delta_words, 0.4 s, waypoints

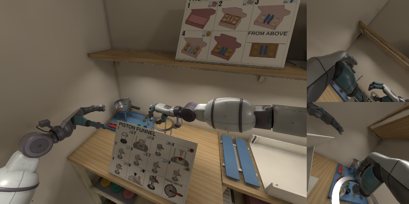R 7 502 608, -41 87 29, -70 -50 51, 36, tips 21 30 153, 30 86 155, 6 87 154. L -257 378 479, 90 24 36, 35 10 -93, 119, tips 21 14 152, 30 -130 154, 6 -130 154. Base. Camera 695, 0 52 85, 100 0 0

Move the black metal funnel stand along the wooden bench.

R down 15 tipaway 0 open 1t501500500i500500499 L up 1 tipaway 0t500500500 B500500500
